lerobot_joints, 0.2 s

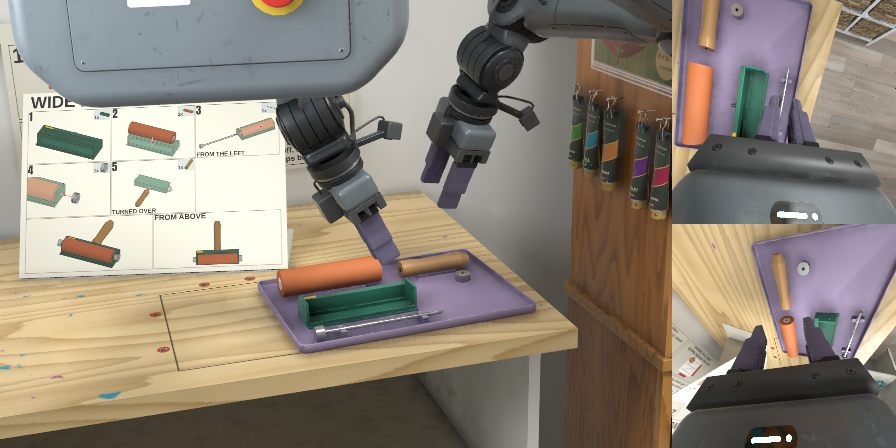R joints 40 56 -52 103 -66 -20 9, 491 -254 993, 26 29 -92, -90 -27 -34, 52. L joints 78 0 -115 97 -41 -23 -75, 346 -161 956, 13 -42 -90, -96 -29 0, 17. Torso joints 649. Base. Camera -947 -81 1444, 94 -1 -33, -3 -100 -4
{"right_j1.pos": 39.9, "right_j2.pos": 55.7, "right_j3.pos": -51.6, "right_j4.pos": 103.1, "right_j5.pos": -65.9, "right_j6.pos": -20.2, "right_j7.pos": 9.4, "right_grip.pos": 56, "left_j1.pos": 78.5, "left_j2.pos": -0.5, "left_j3.pos": -115.2, "left_j4.pos": 96.7, "left_j5.pos": -40.6, "left_j6.pos": -23.1, "left_j7.pos": -74.7, "left_grip.pos": 18, "t1.pos": 648.6, "forward.pos": 0.0, "left.pos": 0.0, "turn_left.pos": 0.0}

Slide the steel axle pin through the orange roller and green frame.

{"right_j1.pos": 39.9, "right_j2.pos": 55.7, "right_j3.pos": -51.6, "right_j4.pos": 103.1, "right_j5.pos": -65.9, "right_j6.pos": -20.2, "right_j7.pos": 9.4, "right_grip.pos": 56, "left_j1.pos": 75.0, "left_j2.pos": -2.2, "left_j3.pos": -117.9, "left_j4.pos": 91.6, "left_j5.pos": -36.7, "left_j6.pos": -22.9, "left_j7.pos": -78.8, "left_grip.pos": 18, "t1.pos": 648.6, "forward.pos": -0.3, "left.pos": -0.1, "turn_left.pos": 0.0}
